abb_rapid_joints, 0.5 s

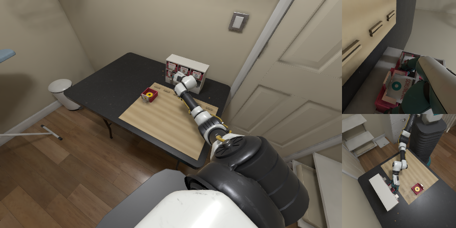R joints 26 35 67 10 -31 -44, 593 -617 828, 32 -77 -55, 92 38 -1, 79, tips 15 1 125, 23 95 126, 6 95 125, -10 43 56, -22 41 51. Torso joints 295. Base. Head -40 49. Camera 87 -55 1387, 44 -42 -79, -64 -77 5
MoveAbsJ [26.2,34.8,66.5,10.1,-30.9,-44.2], vmax, fine, tool0;
g_MoveTo 79.2;
Set_thumb [14.7,1.0,125.2];
Set_index [23.4,95.2,126.0];
Set_middle [6.2,95.1,125.4];
Set_ring [-9.9,43.2,55.9];
Set_little [-21.7,41.5,51.1];
Set_torso [295.2];
Set_base [0.0,0.0,0.0];
Set_head [-40.0,49.0];

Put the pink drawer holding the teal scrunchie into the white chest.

MoveAbsJ [26.4,34.8,66.2,10.1,-30.9,-44.4], vmax, fine, tool0;
g_MoveTo 88.8;
Set_thumb [14.9,-3.2,125.0];
Set_index [23.5,99.4,125.8];
Set_middle [6.3,99.2,125.4];
Set_ring [-10.1,43.4,55.6];
Set_little [-21.0,40.6,51.7];
